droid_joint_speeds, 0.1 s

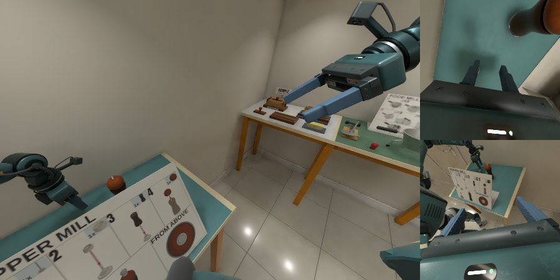R joints 64 69 -15 113 -54 91 -15, 363 -241 475, 22 76 -61, 94 -33 -7, 110. L joints 101 65 -123 89 -80 62 -21, 478 402 109, 8 -10 -99, -64 -77 3, 44. Torso joints 494. Base. Camera 117 -15 578, 82 -13 -56, -16 -99 0

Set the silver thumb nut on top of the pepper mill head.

[0.00, 0.00, 0.00, 0.00, 0.00, 0.00, 0.00, 0.00, -0.19, 0.01, -0.11, -0.28, -0.11, -0.01, 0.24, 0.61, 0.000, 0.000, 0.000, 0.00]
